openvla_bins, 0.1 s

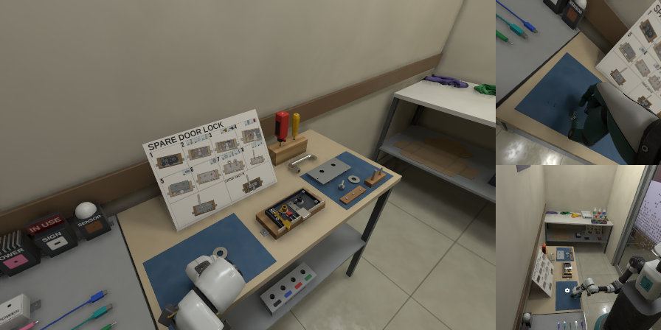R -116 324 620, 3 79 61, -58 -49 65, 15, tips 17 25 107, 17 68 108, 7 44 74, -10 40 66, -22 39 59. Base. Camera 1452, -3 -79 -61

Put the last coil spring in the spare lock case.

128 130 130 128 128 128 42 128 128 128 128 128 128 128 128 128 128 128 128 128 128 128 128 128 128
